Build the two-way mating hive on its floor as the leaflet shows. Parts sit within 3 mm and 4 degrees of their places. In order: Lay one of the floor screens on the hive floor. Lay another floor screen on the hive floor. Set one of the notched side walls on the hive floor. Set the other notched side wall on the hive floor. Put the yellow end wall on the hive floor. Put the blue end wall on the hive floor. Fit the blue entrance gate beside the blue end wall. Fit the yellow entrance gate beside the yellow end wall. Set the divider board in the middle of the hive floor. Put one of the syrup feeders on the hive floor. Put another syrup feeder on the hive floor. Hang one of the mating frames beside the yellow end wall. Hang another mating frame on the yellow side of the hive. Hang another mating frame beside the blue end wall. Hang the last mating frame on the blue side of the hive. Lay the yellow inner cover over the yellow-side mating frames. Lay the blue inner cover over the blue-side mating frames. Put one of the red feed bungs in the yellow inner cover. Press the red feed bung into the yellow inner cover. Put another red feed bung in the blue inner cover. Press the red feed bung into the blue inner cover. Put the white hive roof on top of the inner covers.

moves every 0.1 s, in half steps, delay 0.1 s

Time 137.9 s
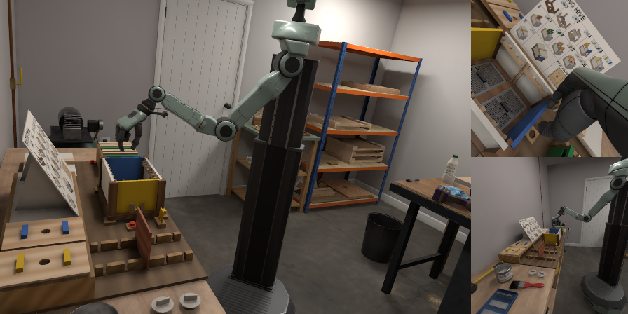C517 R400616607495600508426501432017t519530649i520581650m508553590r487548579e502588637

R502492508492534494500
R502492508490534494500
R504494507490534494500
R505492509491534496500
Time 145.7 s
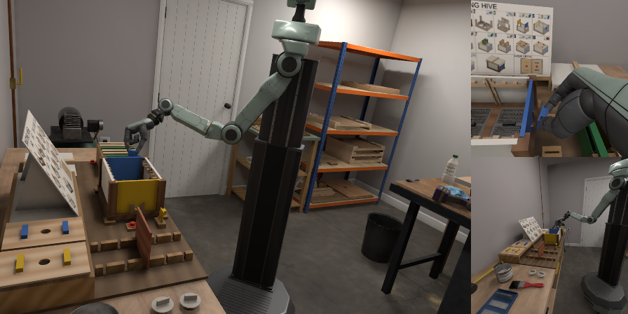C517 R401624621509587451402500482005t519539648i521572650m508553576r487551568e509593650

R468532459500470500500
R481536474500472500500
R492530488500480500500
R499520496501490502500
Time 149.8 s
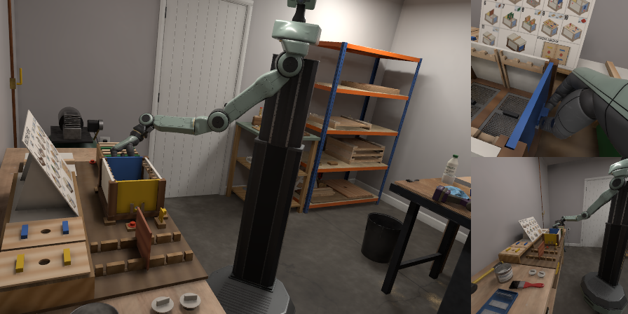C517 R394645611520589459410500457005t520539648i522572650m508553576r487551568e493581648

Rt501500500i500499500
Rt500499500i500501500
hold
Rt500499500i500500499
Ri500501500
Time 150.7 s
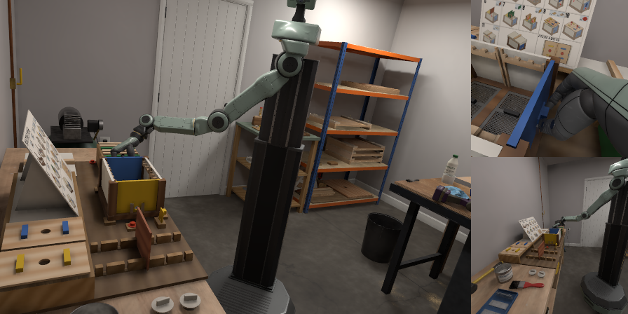C517 R395647610520589459410501457012t520534648i521577650m508553576r487551568e493581648

R500500500
hold
Rt500501500i499500500m500500501r500500501
Ri499501500m500499505r500499504
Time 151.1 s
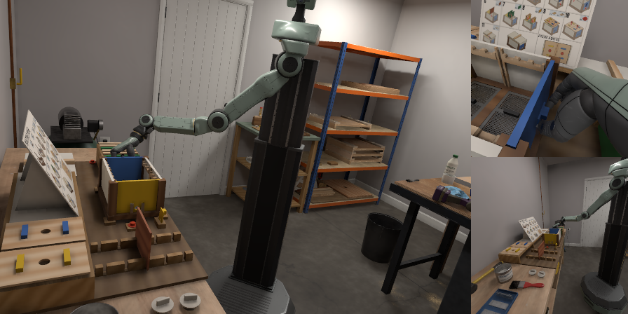C517 R395647610520589459410501457015t520532648i521578650m508553576r487551568e493581648

Rm500499508r500499506
R497492505r500499506
R494480514m500500503r500499504
R492464517502496501500t500498500i500503500m500500503r500499504
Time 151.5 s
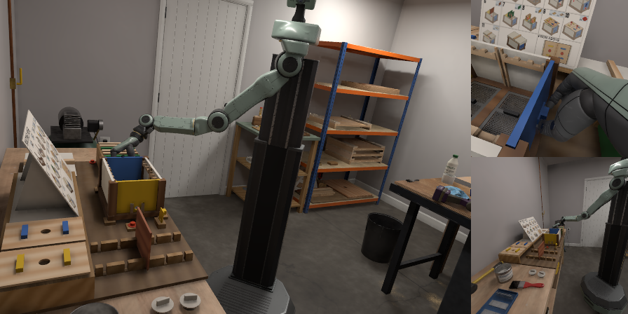C517 R395646611520589459410501457013t520533648i521579650m508552584r487549574e493581648

R494448510507490502500r500499504
R498430501512482507500i499502500m500500503
R501412489517476510500m500500503r500500502
R503404481520472511500
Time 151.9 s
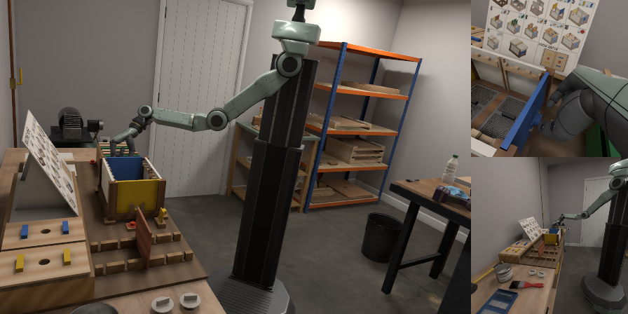C517 R393635613520592465413500450016t520531648i520581650m508552587r487548578e492580648

R507404473518470512500m499501502
R511414466516470512500
R517426456516470512500
R524436444516472514500
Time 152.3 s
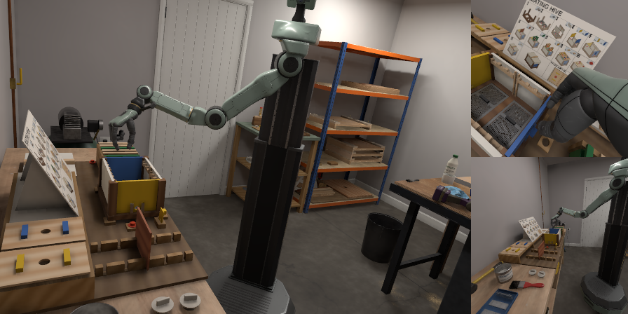C517 R394615608516597482426500433017t520531648i520582650m508552589r487548579e489577644

R535448432515472517500
R546462425515470517500
R553472421513470517500
R559478420511470518500
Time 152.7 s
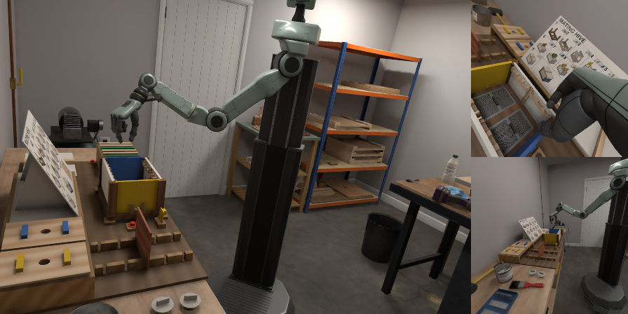C517 R401603595505600497442500419017t520531648i520582650m508552589r487548579e491578636

R565486420511472518500
R572492420509472518500
R574494420507472519500
R577498423507472519500
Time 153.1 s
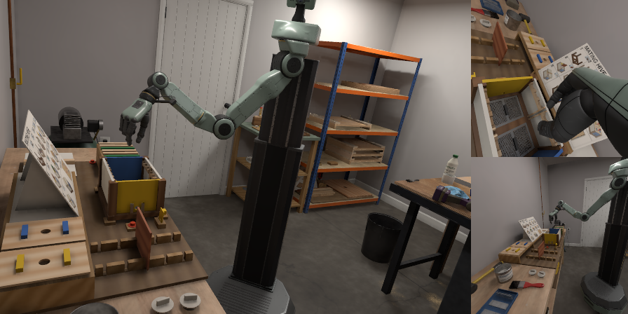C517 R415600578490599505461500408017t520531648i520582650m508552589r487548579e500584627

R579502425505472519500
R578508429503472520500
R577514433503470520500
R575522440503470520500
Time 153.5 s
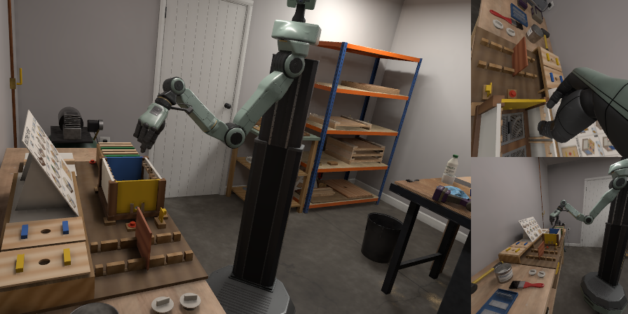C517 R432600561473596505482500402017t520531648i520582650m508552589r487548579e512591621

R573530447502472522500
R566542453499472521500
R558554461498472521500
R548568472496472522500
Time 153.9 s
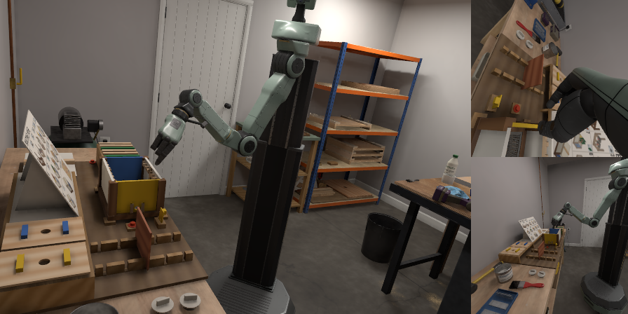C517 R447606549457590499504501400017t520531648i520582650m508552589r487548579e526598621

R536580482496470522500
R526588489495470520500
R517594495493472521500
R511594501491474521500
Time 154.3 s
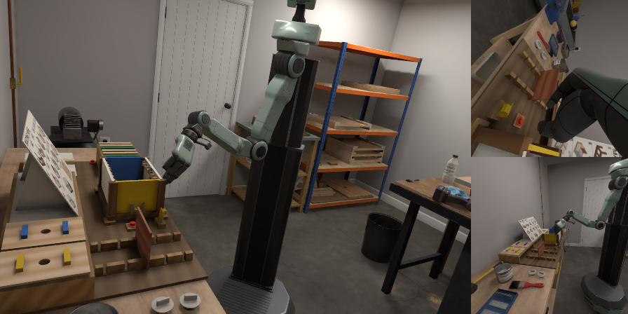C517 R455623543444582486526501403017t520531648i520582650m508553589r487548579e539604628

R505588505491474519500
R501574504494478514500
R499554502496486509500
R501532502497494505500
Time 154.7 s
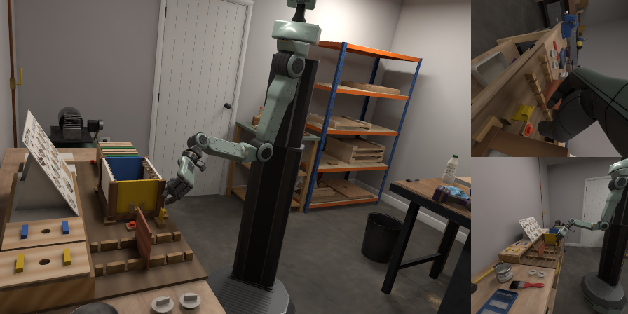C517 R457641543438572470544500410017t520531648i520582650m508553589r487548579e546606634

hold
R500502500
hold
R500500500
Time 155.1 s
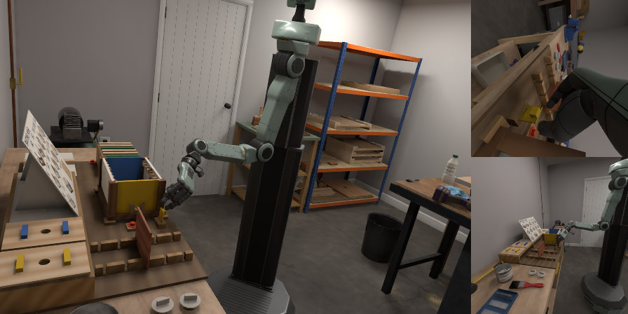C517 R456645543437570467546500411017t520531648i520582650m508553589r487548579e547606635

R502508499
R502520499501500498500
R502528499
R502528499
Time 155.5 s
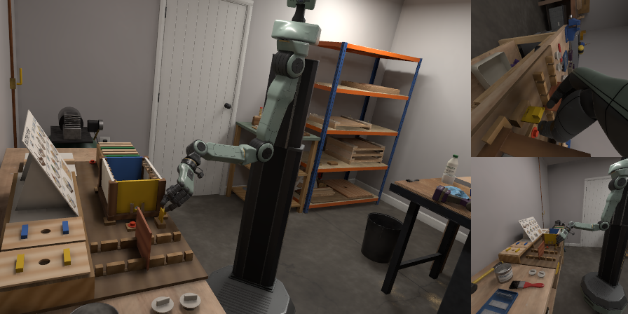C517 R457648543438571468546500411017t520531648i520582650m508553589r487548579e546606635

R502522499500498500500
R500510500
hold
hold
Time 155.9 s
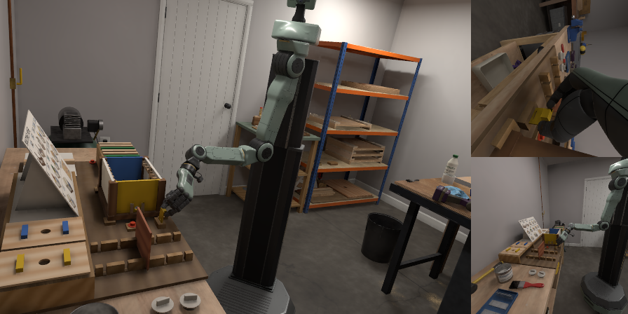C517 R457652543438571467547500412017t520531648i520582650m508553589r487548579e546606635

Rt500503500i501497500
Rt500504500i501495500
hold
Rt500504500i500495500
Ri500495500
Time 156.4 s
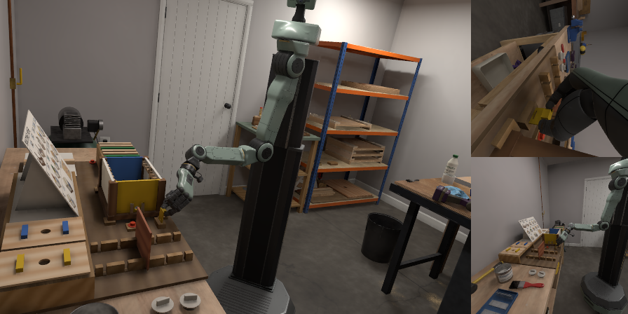C517 R457652543438571467547500412012t520534648i521578650m508553589r487548579e546606635

Rt499503500i500495500
Rt499503500i500499500
Rt500503499i501496498
Rt501509497i502489496m500500497r500500497
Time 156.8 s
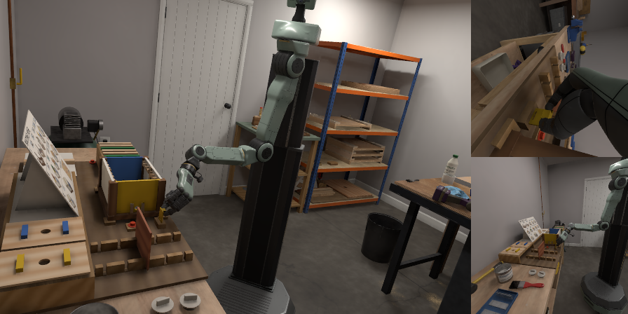C517 R457652543438571467547500412008t519537649i521575651m508553589r487548579e546606635

Rt502515495i503483494m500500496r500500496
Rt501517495i502482494
Ri502482494m500500496r500500497
Rm500500496r500500497
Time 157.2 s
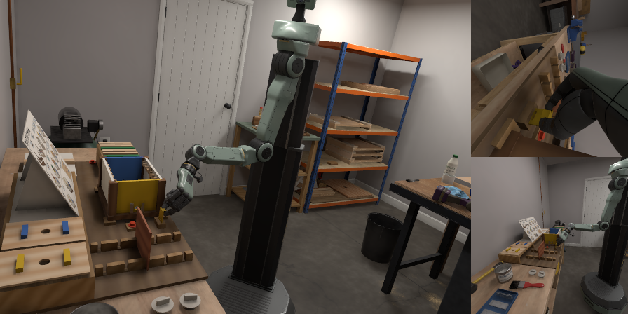C517 R457652543438571467547500412008t520537648i521575650m508553586r487548576e546606635

Rr500500497
Rm500500496r500501497
R500490500r500501497
R500470500m500500496r500501497
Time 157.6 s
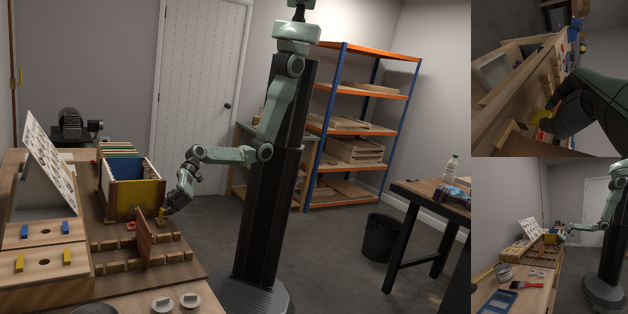C517 R457652543438571467547500412008t520537648i521574650m508553582r487549572e546606635

R500458500500506500500
R501456498500516500500m500500497r500501498
R499456496500526500500
R495454495500534500500
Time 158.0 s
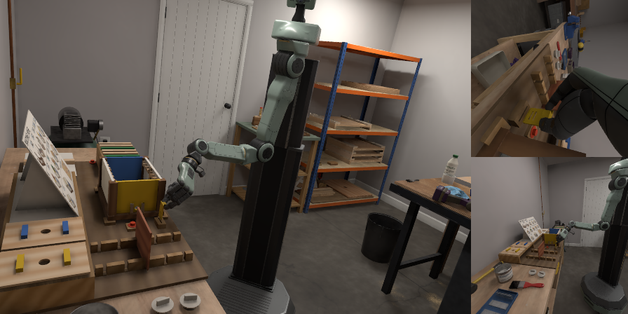C517 R457644543436571471542500409008t520537648i521574650m508553578r487550569e547606635

R492456494500538500500m500501499r500501499
R490460494500538500500
R486464495501538502500
R484468494499538502500
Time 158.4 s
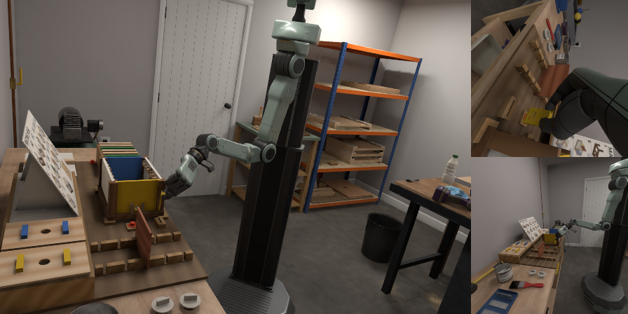C517 R455635543431572489516500401008t520537648i521574650m508554576r487551568e549606634

R483472492498538501500
R481474493500538500500
R480478495500538500500
R479480493500538500500
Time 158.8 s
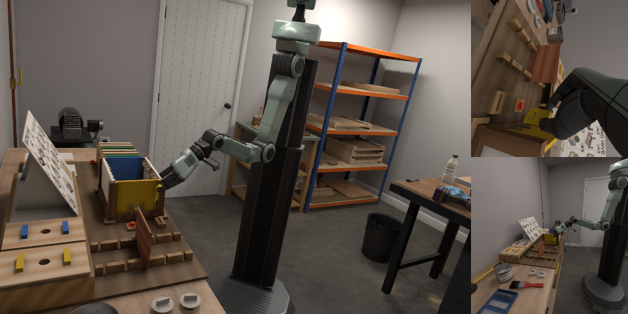C517 R451628542430571509486500401008t520537648i521574650m508554576r487551567e547605629

R479484493502538499500
R478486494501538502500
R476488494501536502500
R474490495500536500500
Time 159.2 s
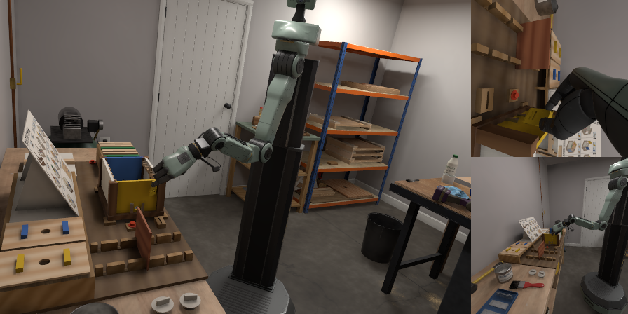C517 R446625542436571529458500409008t520537648i521574650m508554576r487551567e543603620

R472494495500538500500
R470498496500538500500
R465502495500538500500
R462510496502538499500
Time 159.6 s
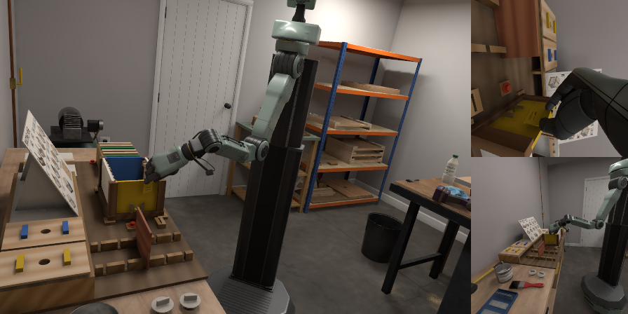C517 R440623542447571546434500425008t520537648i521574650m508554576r487551567e537598609

R460520496502534499500
R462532498500532500500
R471538500500528500500
R485534500500518500500
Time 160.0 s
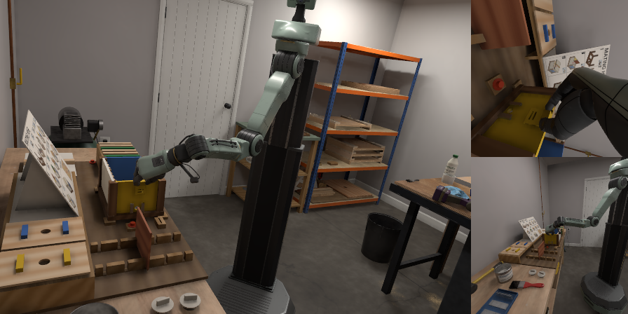C517 R432628541462571560416501446008t520537648i521574650m508554576r487551567e528589597

R496526501498510501500
hold
hold
hold
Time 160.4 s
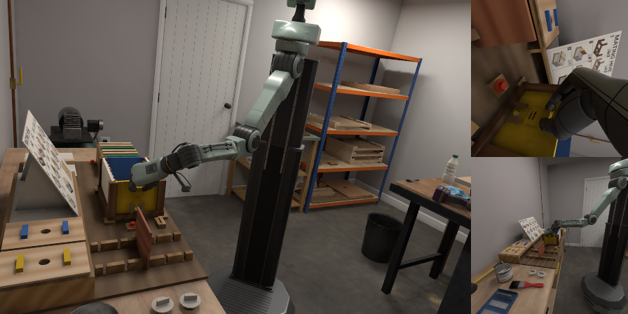C517 R431633541468571563411500454008t520537648i521574650m508554576r487551567e524585592

hold
R498502501499498498500
R496502501497498497500
R497502503495498497500
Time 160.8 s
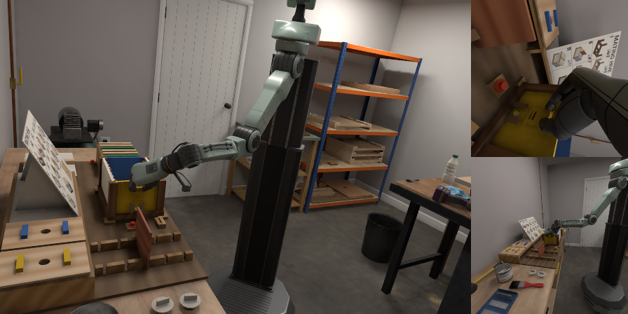C517 R431633542468571562411500454008t520537648i521574650m508554576r487551567e524585593

R499504502495498497500
R498508501498498499500
R500514500
R500516500
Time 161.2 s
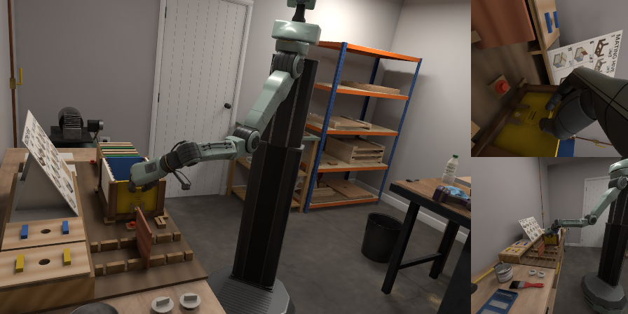C517 R430634542468574560412501452008t520537648i521574650m508554576r487551567e524586594

R500514500
R500508500
hold
hold
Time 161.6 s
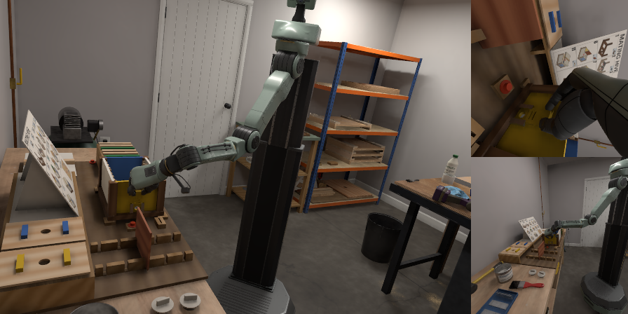C517 R430637542468574560412501452008t519537648i521574650m508554576r487551567e524586594

R500512500
R502524499499500498500
R502528499
R500526500
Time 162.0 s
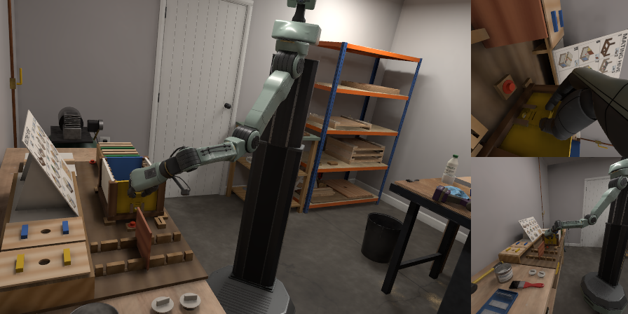C517 R430640542469574560412501452008t519537648i521574650m508554576r487551567e524585594

R500522500498500501500
R500516500
hold
hold
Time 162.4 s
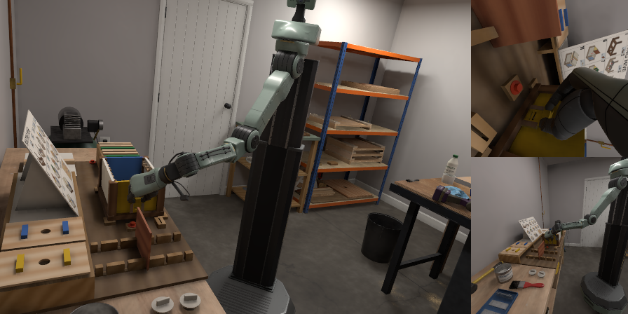C517 R430645542469574559412501452006t519538648i521573649m508554576r487551567e524585593

R501502502t502513497i502488497
Rt501504499i501496499
Rt500499500i500501500
hold
